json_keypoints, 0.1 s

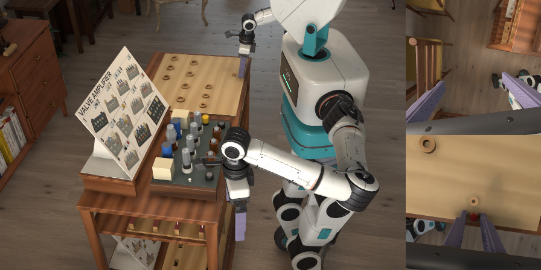R 188 -574 24, 10 -3 -99, -30 -95 0, 30. L 400 441 248, 0 0 -100, 0 -100 0, 128. Base. Camera 546 1246 1233, -7 -76 -65, -99 12 -4
{"right": {"points": [175.4, -570.2, 143.6, 195.1, -550.1, 24.3, 180.1, -598.2, 24.3]}, "left": {"points": [399.7, 441.0, 368.0, 399.8, 366.9, 248.1, 399.6, 514.9, 247.9]}, "base": [0.0, 0.0, 0.000]}

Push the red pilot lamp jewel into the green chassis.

{"right": {"points": [175.3, -570.5, 142.6, 190.7, -564.8, 23.3, 184.6, -584.2, 23.3]}, "left": {"points": [399.7, 441.1, 367.9, 399.8, 366.9, 248.0, 399.6, 514.9, 247.8]}}
